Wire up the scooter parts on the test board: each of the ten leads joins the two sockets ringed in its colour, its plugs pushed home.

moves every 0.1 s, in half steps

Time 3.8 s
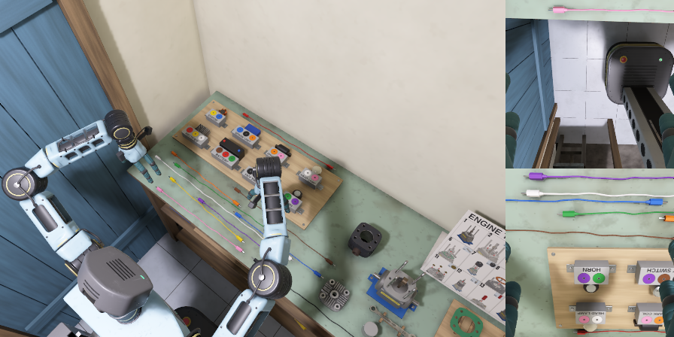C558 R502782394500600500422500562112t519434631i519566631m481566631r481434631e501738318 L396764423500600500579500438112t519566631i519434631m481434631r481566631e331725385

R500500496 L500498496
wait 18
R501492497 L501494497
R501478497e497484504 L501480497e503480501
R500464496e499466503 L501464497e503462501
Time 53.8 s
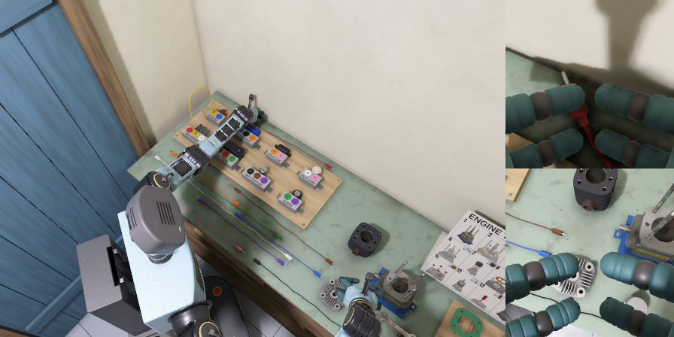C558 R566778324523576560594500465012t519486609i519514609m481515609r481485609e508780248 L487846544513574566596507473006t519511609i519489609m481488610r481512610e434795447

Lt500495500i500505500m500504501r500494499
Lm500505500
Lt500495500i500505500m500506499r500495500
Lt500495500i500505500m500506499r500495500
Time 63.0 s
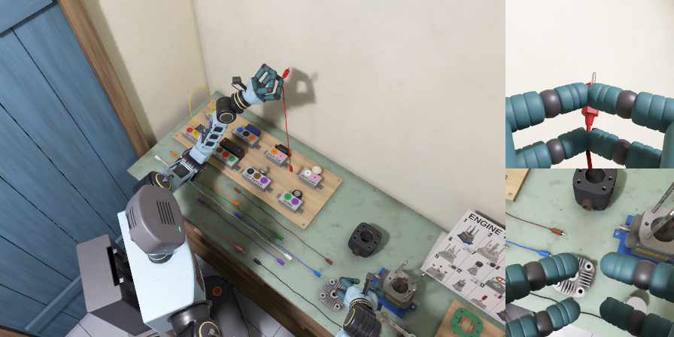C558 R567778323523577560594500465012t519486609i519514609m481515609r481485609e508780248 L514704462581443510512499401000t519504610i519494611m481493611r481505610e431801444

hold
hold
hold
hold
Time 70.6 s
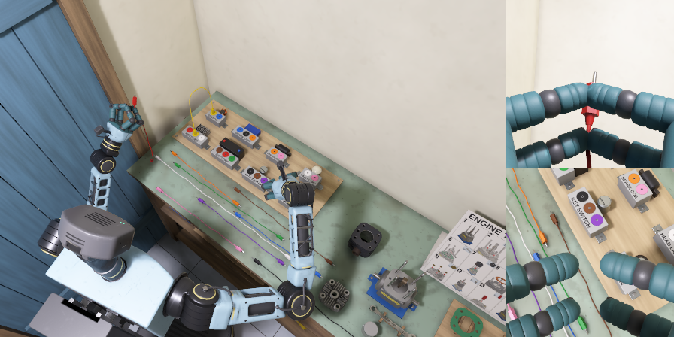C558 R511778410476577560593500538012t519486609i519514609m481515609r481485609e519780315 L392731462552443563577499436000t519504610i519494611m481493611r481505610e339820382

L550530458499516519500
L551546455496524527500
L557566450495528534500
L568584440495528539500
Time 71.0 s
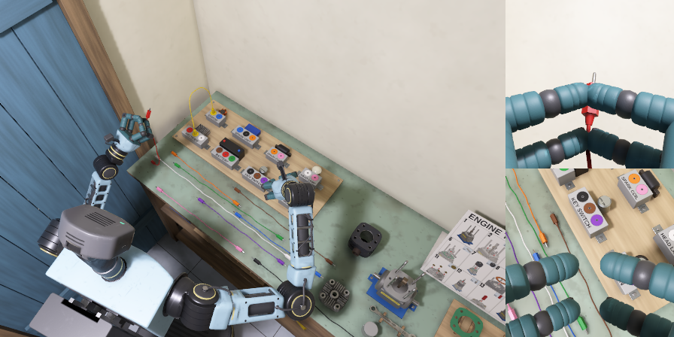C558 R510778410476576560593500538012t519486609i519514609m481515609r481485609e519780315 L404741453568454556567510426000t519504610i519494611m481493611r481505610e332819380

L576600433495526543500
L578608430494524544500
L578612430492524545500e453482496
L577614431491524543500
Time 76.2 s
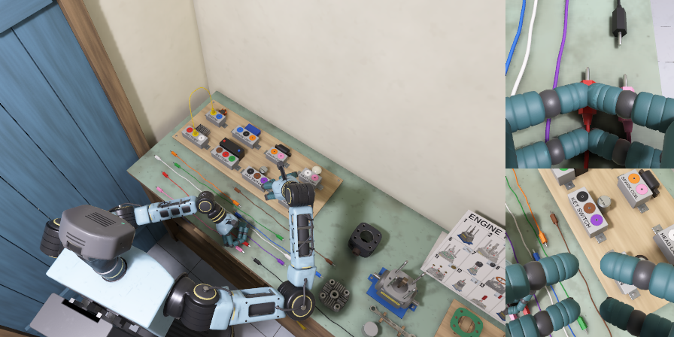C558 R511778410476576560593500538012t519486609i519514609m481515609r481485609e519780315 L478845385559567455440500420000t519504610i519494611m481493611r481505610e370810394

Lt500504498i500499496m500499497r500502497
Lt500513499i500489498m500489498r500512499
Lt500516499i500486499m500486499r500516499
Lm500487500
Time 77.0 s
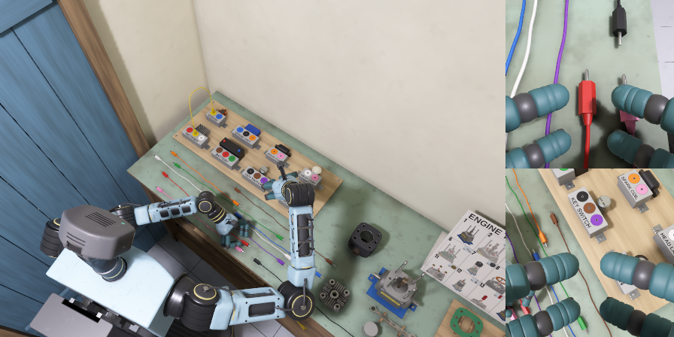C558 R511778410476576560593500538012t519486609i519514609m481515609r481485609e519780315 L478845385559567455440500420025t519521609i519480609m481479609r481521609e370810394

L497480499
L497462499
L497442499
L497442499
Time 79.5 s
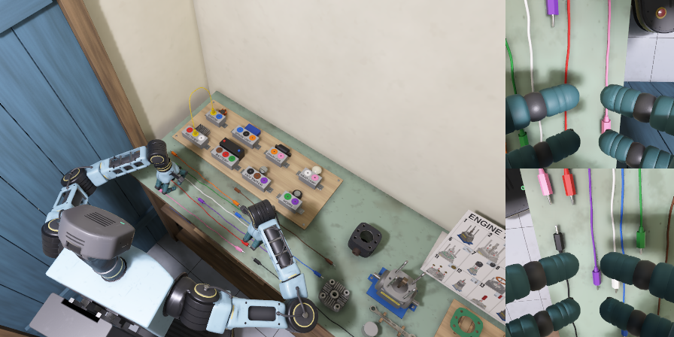C558 R495814376499600504569497572012t519486609i519514609m481515609r481485609e520778304 L409822437506600497436501423012t519514609i519486609m481486609r481514609e334784418

R480562458485488490500 L415518562515500519500
R485550467489492492500 L433516549512500514500
R490536476493496495500 L452512534
R493524486495498498500 L468510521505500506500
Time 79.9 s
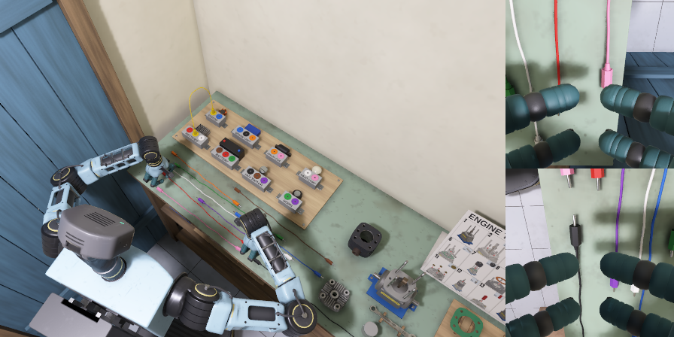C558 R492824370505600497565499576012t519486609i519514609m481515609r481485609e519780302 L396825446496600503436500423012t519514609i519486609m481486609r481514609e328781417

R495514491497498499500 L483506511
hold
hold
hold
hold
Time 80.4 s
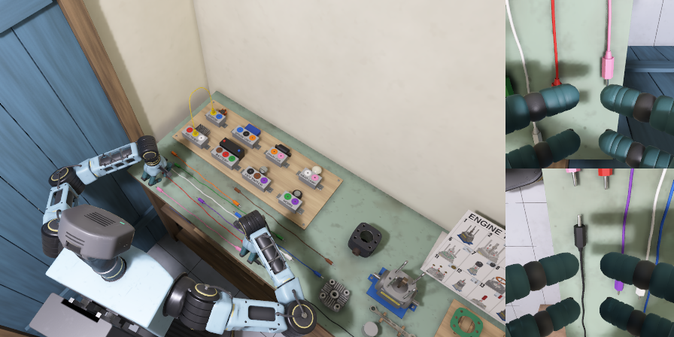C558 R492826369505600496564500577012t519486609i519514609m481515609r481485609e519780302 L394826448495600505436500423012t519514609i519486609m481486609r481514609e327781417

hold
R499498498
L500498496
hold
hold
L499500498
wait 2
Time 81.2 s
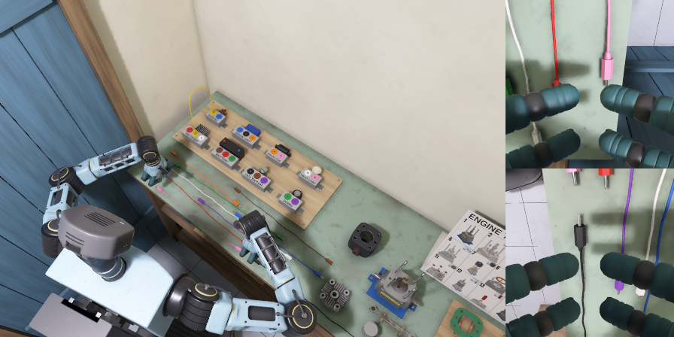C558 R492826369505600496564500577012t519486609i519514609m481515609r481485609e519780301 L394826448495600505436500423012t519514609i519486609m481486609r481514609e327781417

B504499500
B514495501
B527490503
B535487503
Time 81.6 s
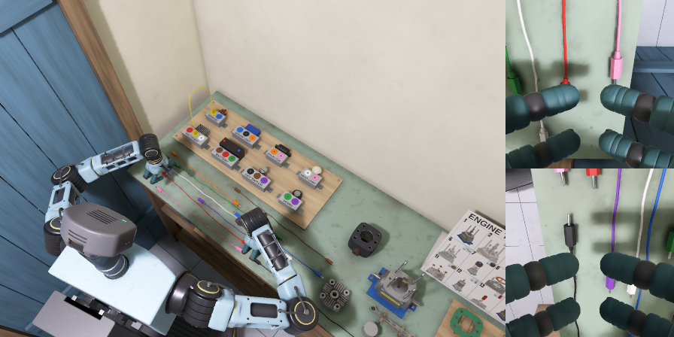C558 R495825373506600496564499577012t519486609i519514609m481515609r481485609e524780307 L397825451495600505436501423012t519514609i519486609m481486609r481514609e331781421

B536487503
B528490502
B514495501
hold
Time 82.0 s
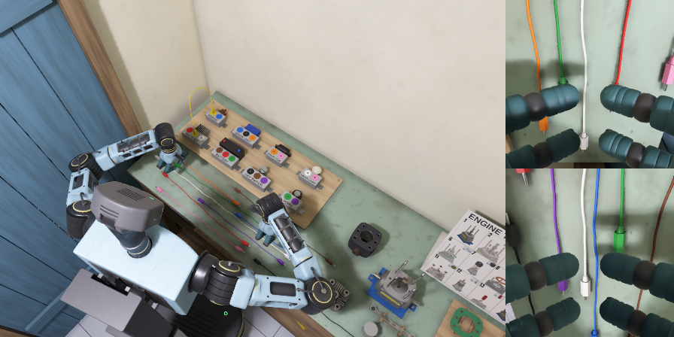C558 R506827384505600495563501577012t519486609i519514609m481515609r481485609e533780316 L408826462494600504437499423012t519514609i519486609m481486609r481514609e339781429

hold
hold
hold
hold
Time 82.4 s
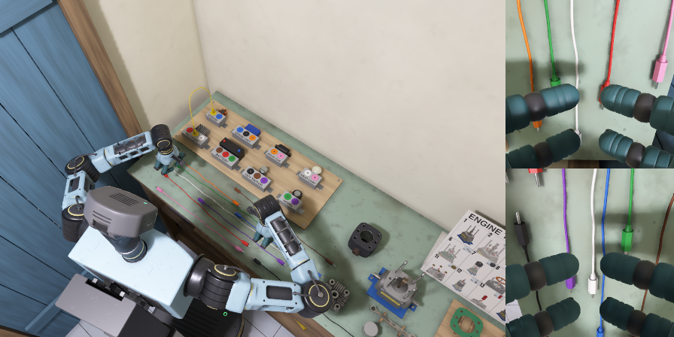C558 R504826383505600496563500577012t519486609i519514609m481515609r481485609e532780316 L406825460495600505437500422012t519514609i519486609m481486609r481514609e339781429

hold
hold
hold
hold
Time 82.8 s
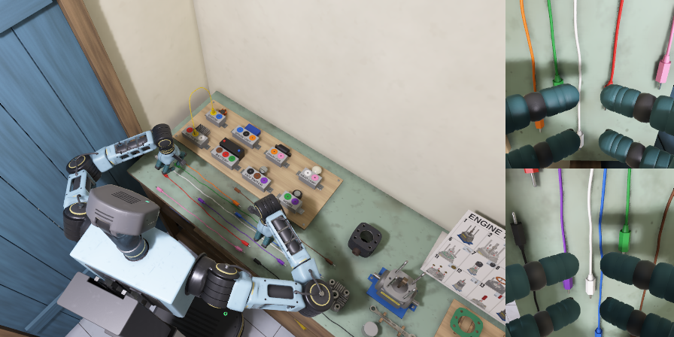C558 R504826383505600496563500577012t519486609i519514609m481515609r481485609e532780316 L406826461495600505437500422012t519514609i519486609m481486609r481514609e339781429

hold
R479502504 L495502494
R457504509 L490504485499500498500
R431510516 L483508477495500494500
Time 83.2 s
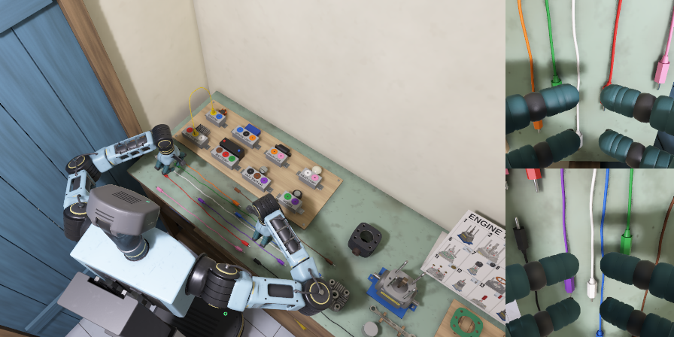C558 R502826384505600496563500577012t519486609i519514609m481515609r481485609e532782318 L405826460495600505437500422012t519514609i519486609m481486609r481514609e338781429

R415516519e484532565 L479514473493500490500
R402526524e484524576 L475524470493500490500
R396534525e480518583 L474534468495500496500
R403538522e476518578 L475540470501500502500
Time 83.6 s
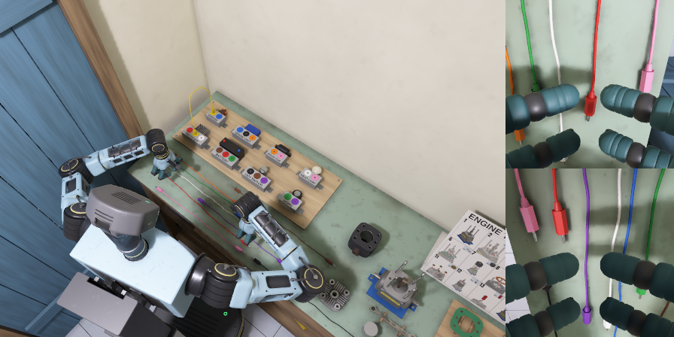C558 R489829387506600496563500577012t519486609i519514609m481515609r481485609e529787330 L402829456499600501437501422012t519514609i519486609m481486609r481514609e332782426

R415538519e472522567 L479540473505500509500
R433534515 L484534479506500508500
R447528510 L488528481505500506500
R463520506 L491520487
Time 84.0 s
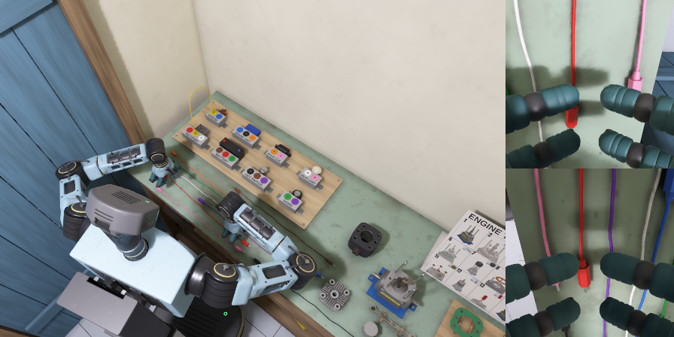C558 R474836391506600495563500577012t519486609i519514609m481515609r481485609e524791340 L399836452495600504437500422012t519514609i519486609m481486609r481514609e329784424

R475514504 L493514490501500502500
R488508502
hold
R499500498500500500500
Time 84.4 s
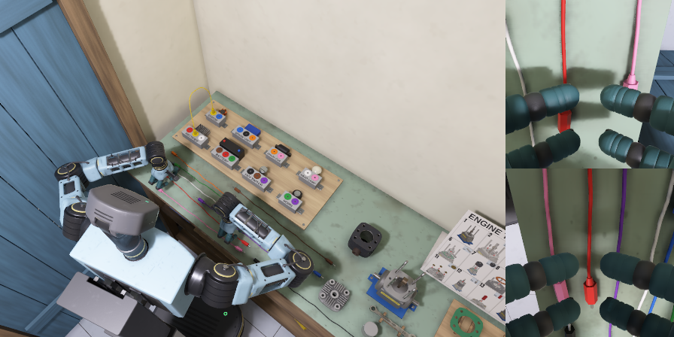C558 R470838392506600496563500577012t519486609i519514609m481515609r481485609e522793341 L398838451495600504437500422012t519514609i519486609m481486609r481514609e328784423

hold
hold
R493490522 L508494511
R487482548501500502500e489482549 L518488526500502500500
R478476579505502506500e482478566 L530484545
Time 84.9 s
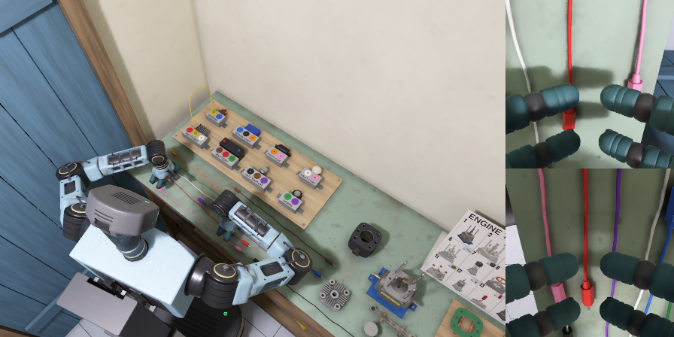C558 R470838393506600496563500577012t519486609i519514609m481515609r481485609e521792345 L399838452495600504437500423012t519514609i519486609m481486609r481514609e330784424

R472474603507502510500 L537484557500502500500
R467480623507502510500 L542488568502504499500
R464490634 L548492574502504499500
R464502630502502499500 L547500572502504499500
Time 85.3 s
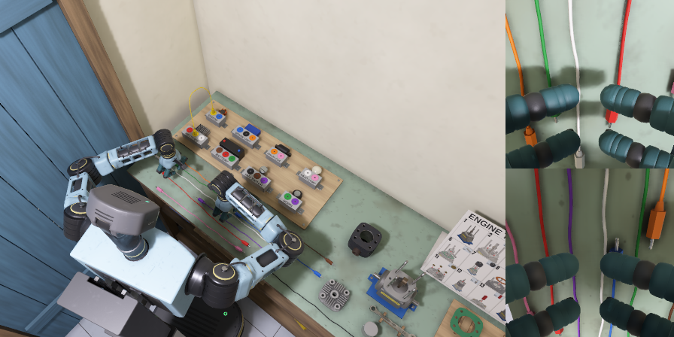C558 R464834414501600498564501577012t519486609i519514609m481515609r481485609e514790359 L406835464495600504435499424012t519514609i519486609m481486609r481514609e340785428

R468512616498502492500 L543508565
R476518592495500491500 L534512552
R481518571498500492500 L526510541503502501500
R487514548 L517508525
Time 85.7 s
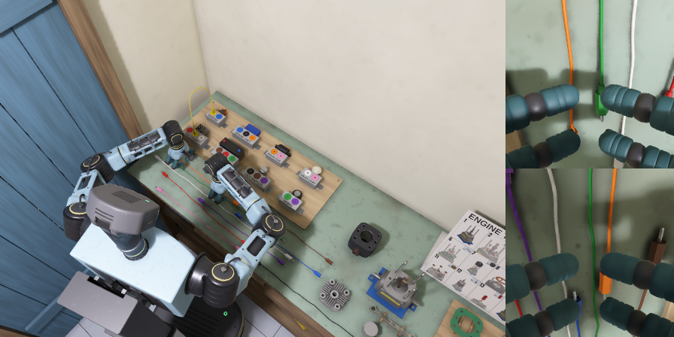C558 R460836431504600495565501576012t519486609i519514609m481515609r481485609e501787372 L412837473495600503434499424012t519514609i519486609m481486609r481514609e350784431

R492510531 L513504516
R497506515
L504500503
hold
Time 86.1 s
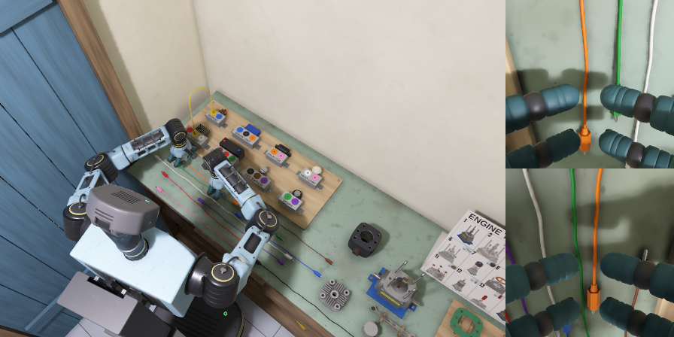C558 R458838436506600495565500576012t519486609i519514609m481515609r481485609e497787375 L414838476494600504434499425012t519514609i519486609m481486609r481514609e353784431

hold
hold
hold
R508512494500502500500
R513526491
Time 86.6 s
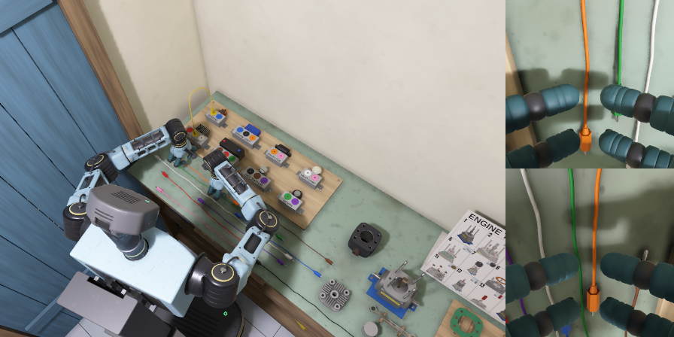C558 R459839436506600495565500576012t519486609i519514609m481515609r481485609e497787374 L414838477494600504434500425012t519514609i519486609m481486609r481514609e353784431

R519550490500504500500
R521564489500504500500
R515556490500504500500
R508536494
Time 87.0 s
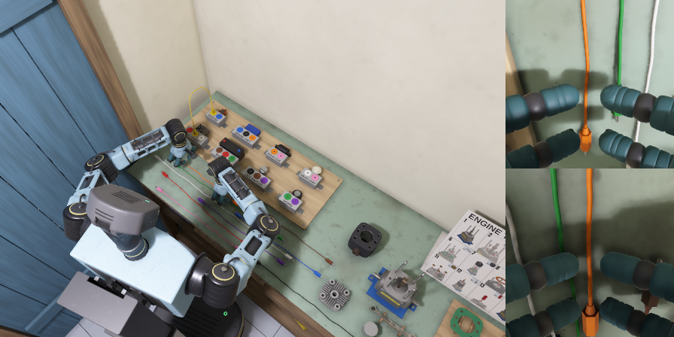C558 R462848435505600495567500575012t519486609i519514609m481515609r481485609e498790372 L414838476494600504434500425012t519514609i519486609m481486609r481514609e353784431

R503518496
R501510497
hold
hold
Rt500499501
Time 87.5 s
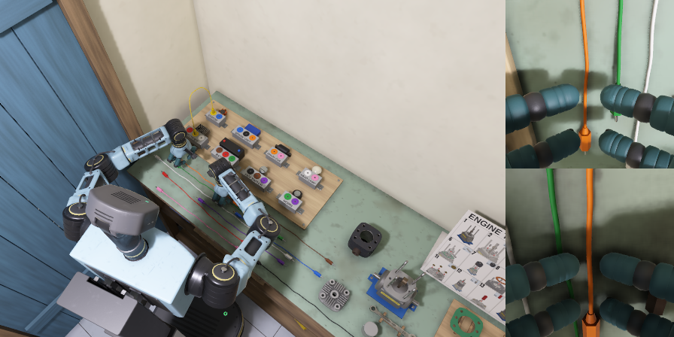C558 R462850435505600495567500574012t519486608i519514608m481515609r481486609e498791371 L414838476494600504434500425012t519514609i519486609m481486609r481514609e353784431

hold
Ri500501501
hold
Rt500504501i500496501m500495500r500505500
hold
Rt500504501i500496501m500495500r500505500
Rt500505500i500495500m500495500r500505500
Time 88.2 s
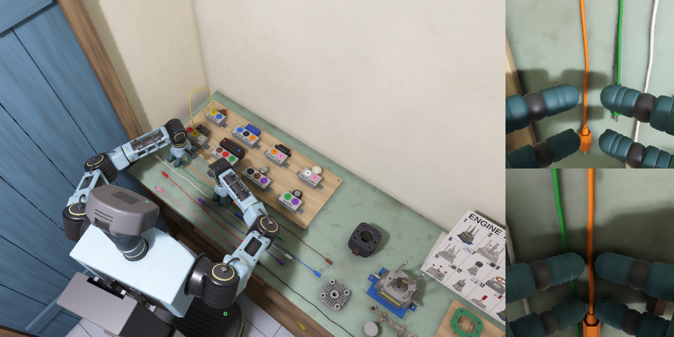C558 R462850435505600495567500574005t519490609i519510609m481510609r481490609e498791371 L414838476495600504434500425012t519514609i519486609m481486609r481514609e353784431

Rt500505500i500495500m500495500r500505500
Ri500495500m500495500r500505500
Rt500504501i500496501m500495500r500505500
Rt500499500i500495500m500494499r500505499
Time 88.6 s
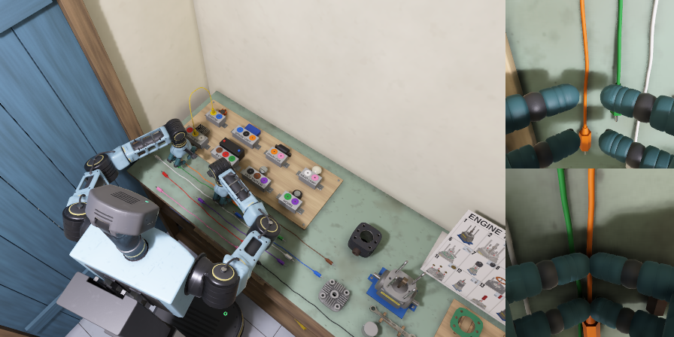C558 R462850435505600495567500574000t519493609i519507609m481507610r481493610e498791371 L414838476495600504434500425012t519514609i519486609m481486609r481514609e353784431

Rt500499500i500495500m500494499r500506499
Ri500494500m500498498r500501499
Rt500501500i500499499m500497497r500503498
Rt500508494i500489490m500486487r500514488
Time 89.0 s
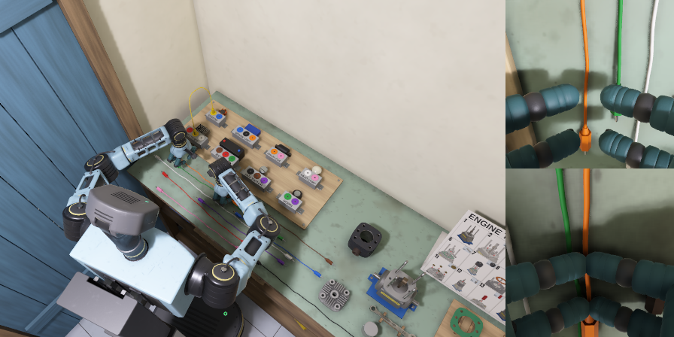C558 R462850435505600495567500574000t519491609i519504610m481506611r481493611e498791371 L414838476494600504434500425012t519514609i519486609m481486609r481514609e353784431

Rt500515486i500481478m500478475r500522476
Rt500518481i500477469m500474466r500526467
R504494498i500477470
R504476495t500517483i500477471m500476468r500524469e508486503
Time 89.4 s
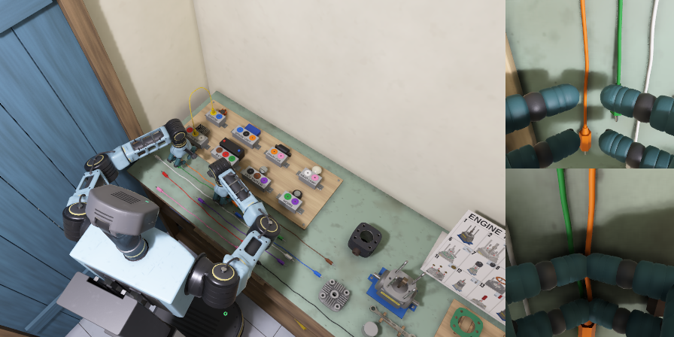C558 R462850435505600495567500574000t519493608i519504608m481504609r481495609e498791371 L414838476494600504434500425012t519514609i519486609m481486609r481514609e353784431

R518466484
R539466462 L501498497
R554478449
R552490453
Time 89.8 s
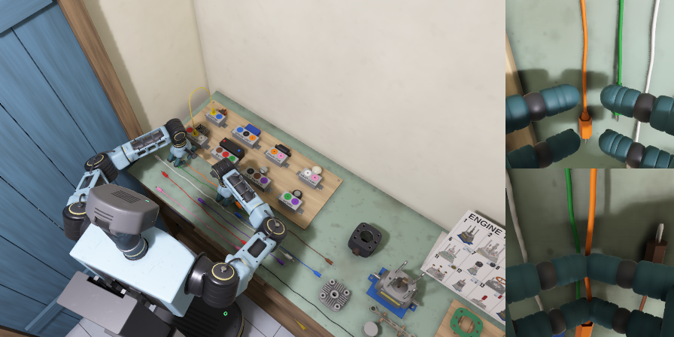C558 R467845430505600496567500574000t519493608i519504608m481504609r481495609e505790367 L414838477495600504434500425012t519514609i519486609m481486609r481514609e353784431

R540496465
R526500477
R515500485r500524469
hold
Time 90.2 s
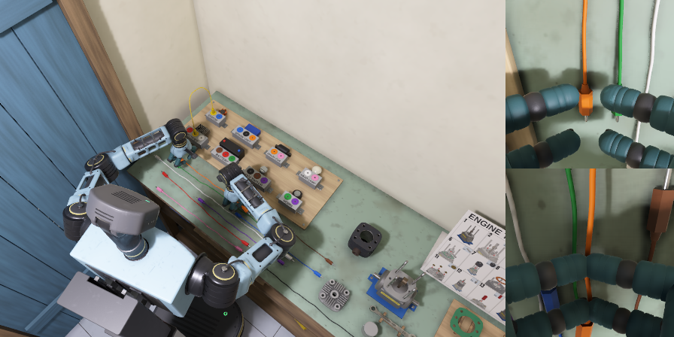C558 R473845426505600496567500574000t519493608i519504608m481504609r481494609e510790363 L414838477494600504434500425012t519514609i519486609m481486609r481514609e353784431

R502500495
hold
hold
hold
L511508490500498500500
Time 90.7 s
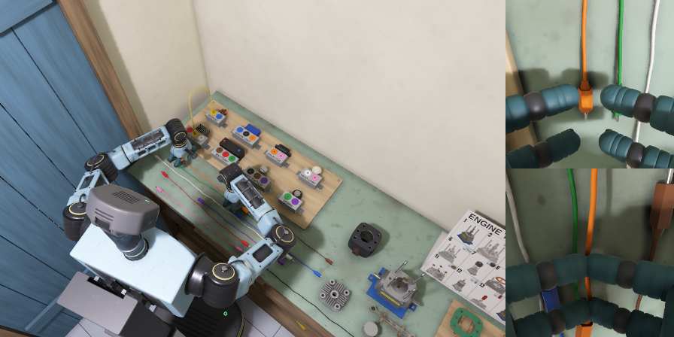C558 R473845425505600495567500574000t519493608i519504608m481504609r481494609e510790362 L414838477494600504434500425012t519514609i519486609m481486609r481514609e353784431

L521522484
L531546477500496500500
L534562475
L526556482
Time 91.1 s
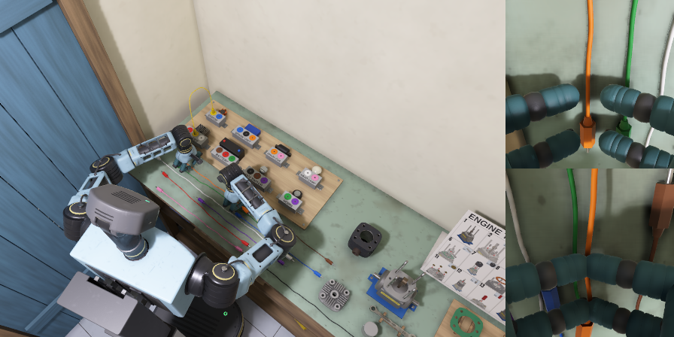C558 R473845425505600495567500574000t519493608i519504608m481504609r481494609e510790362 L419846473494600504435499424012t519514609i519486609m481486609r481514609e357787430

L514538488
L504520495
L499510498
L499506498
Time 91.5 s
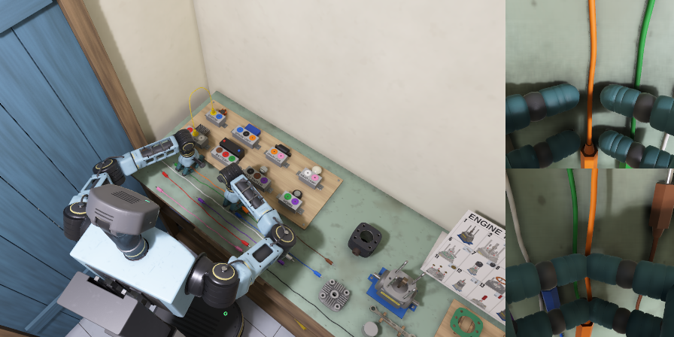C558 R473845425505600495567500574000t519493608i519504608m481504609r481494609e510790362 L420850473494600504436499424012t519514609i519486609m481486609r481514609e359789429

hold
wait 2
Lt500495500i500504500m500505500r500495500
hold
Li500504500m500505500r500495500
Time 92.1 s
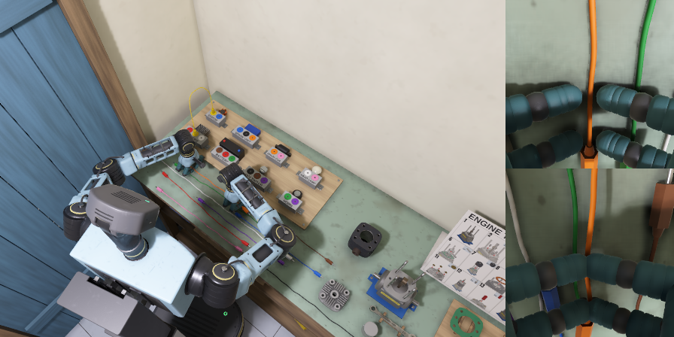C558 R473845425505600495567500574000t519493608i519504608m481504609r481494609e510790363 L420850473495600504436500424008t519512609i519487608m481488609r481512609e359789429

Lt500496501i500504501m500505500r500495500
Lt500496501i500504501m500505500r500495500
Lt500496501i500504501m500505500r500495500
Lt500495500i500505500m500505500r500495500
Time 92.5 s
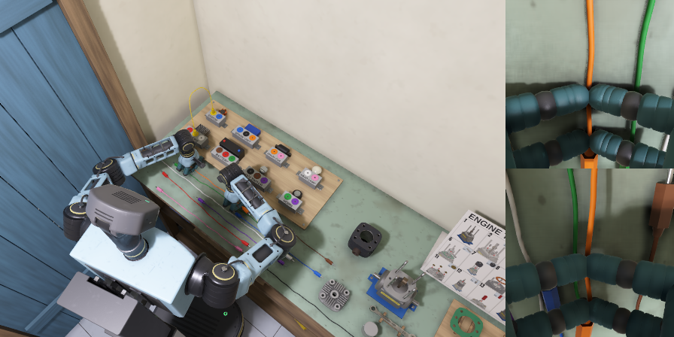C558 R473845425505600495567500574000t519493608i519504608m481504609r481494609e510790363 L420850473495600504435500424000t519506609i519492609m481493610r481507610e359789429

L499500498t500495500i500505500m500506499r500494499
Lt500495500i500505500m500506499r500494499
Lt500495499i500506499m500502498r500496498
Lr500498497
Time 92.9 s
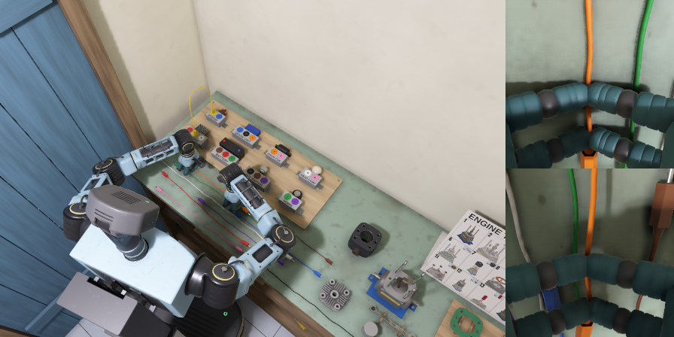C558 R473845425505600495567500574000t519493608i519504608m481504609r481494609e510790363 L420850473495600504435500424000t519504611i519492611m481493612r481506612e359789429

Lt500491492i500513489m500514487r500486487
Lt500485483i500522476m500523475r500477475
Lt500481477i500526465m500527465r500474465
R500484500 L499488498502498499500i500526466
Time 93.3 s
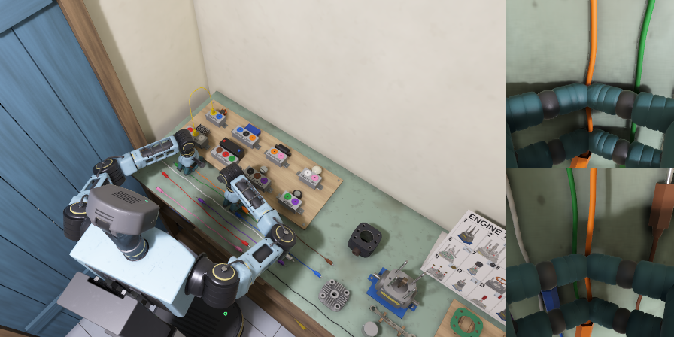C558 R473845425505600495567500574000t519493608i519504608m481504609r481494609e510790363 L420850473495600504436500424000t519504610i519493610m481495610r481504610e359789429

R499460503 L500462500i500525468m500526466r500475467
R499436512507500505500 L505436504503492492500
R498420522517500511500 L512418510503482480500e478476509
R499416532525498518500 L519412515505470466500t500482479e465480507
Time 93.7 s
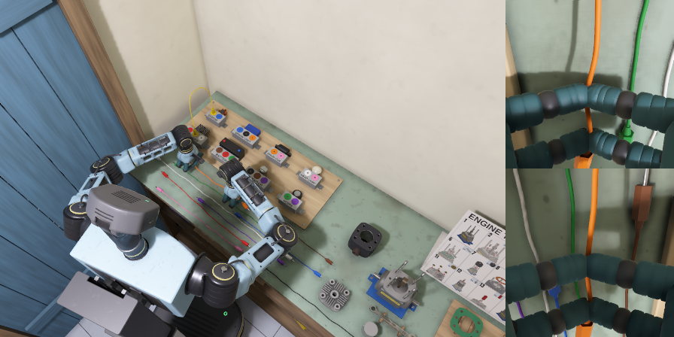C558 R473838427504600497567499574000t519493608i519504608m481504609r481494609e511788363 L421843473497600505438502422000t519504610i519493610m481495610r481505610e356787430

R498416544533494524500 L524410519506462456500
R497422551535492529500e523482488 L525416523508456451500
R497428558536492531500 L527422526509454448500
R498436562537494532500 L528430528508454446500
